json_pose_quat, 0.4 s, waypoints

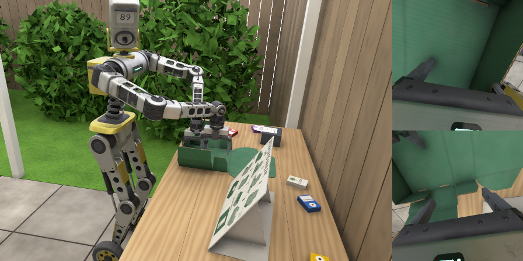R 549 -129 108, 3 0 -100, 100 7 3, 110. L 418 -5 16, 1 -14 -99, -100 -7 0, 104. Base. Camera 742 -1380 749, -21 90 -39, 97 25 5
{"right": {"position": [0.549, -0.129, 0.108], "rotation": [0.010, 0.682, 0.731, 0.009], "gripper": 0.110}, "left": {"position": [0.418, -0.005, 0.016], "rotation": [0.046, 0.731, -0.679, 0.051], "gripper": 0.104}, "base": [0.000, 0.000, 0.000]}

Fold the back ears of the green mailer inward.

{"right": {"position": [0.572, -0.126, 0.069], "rotation": [0.003, 0.682, 0.731, 0.003]}, "left": {"position": [0.416, -0.005, 0.004], "rotation": [0.066, 0.729, -0.680, 0.036]}}
